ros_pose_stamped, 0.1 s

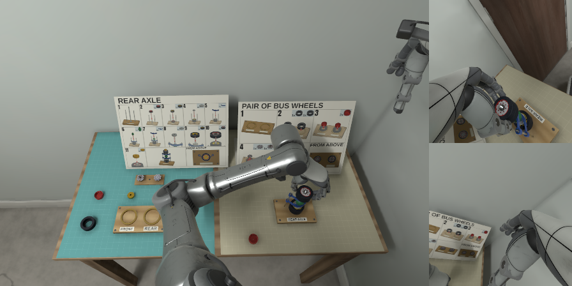R 605 47 553, 0 0 -100, 100 0 0, 104, tips 9 -10 133, 25 112 135, 7 113 135, -11 113 131. L 532 108 155, 0 0 -100, -11 99 0, 45, tips 13 -19 134, 26 -80 135, 7 -80 135, -11 -47 60. Base. Camera 80 224 908, 55 25 -80, 40 -92 -1
right_pose: {position: {x: 0.6054, y: 0.0467, z: 0.5534}, orientation: {x: -0.707, y: -0.707, z: 0.002, w: 0.000}}
right_gripper: {position: 0.1037}
right_thumb: {thumb_x: 0.0088, thumb_y: -0.0100, thumb_z: 0.1331}
right_index: {index_x: 0.0249, index_y: 0.1122, index_z: 0.1349}
right_middle: {middle_x: 0.0065, middle_y: 0.1127, middle_z: 0.1353}
right_ring: {ring_x: -0.0114, ring_y: 0.1131, ring_z: 0.1313}
left_pose: {position: {x: 0.5324, y: 0.1077, z: 0.1552}, orientation: {x: 0.054, y: -0.999, z: -0.001, w: 0.001}}
left_gripper: {position: 0.0454}
left_thumb: {thumb_x: 0.0133, thumb_y: -0.0186, thumb_z: 0.1341}
left_index: {index_x: 0.0261, index_y: -0.0801, index_z: 0.1354}
left_middle: {middle_x: 0.0073, middle_y: -0.0803, middle_z: 0.1354}
left_ring: {ring_x: -0.0107, ring_y: -0.0468, ring_z: 0.0604}
base: {forward: 0.0000, left: 0.0000, turn_left: 0.000}

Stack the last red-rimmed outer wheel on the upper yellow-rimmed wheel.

right_pose: {position: {x: 0.6051, y: 0.0469, z: 0.5536}, orientation: {x: -0.707, y: -0.707, z: 0.002, w: 0.001}}
left_pose: {position: {x: 0.5323, y: 0.1077, z: 0.1555}, orientation: {x: 0.054, y: -0.999, z: -0.001, w: 0.001}}
left_gripper: {position: 0.0489}
left_thumb: {thumb_x: 0.0133, thumb_y: -0.0166, thumb_z: 0.1341}
left_index: {index_x: 0.0261, index_y: -0.0831, index_z: 0.1354}
left_middle: {middle_x: 0.0073, middle_y: -0.0833, middle_z: 0.1354}
left_ring: {ring_x: -0.0107, ring_y: -0.0469, ring_z: 0.0604}
base: {forward: -0.0001, left: 0.0000, turn_left: 0.000}
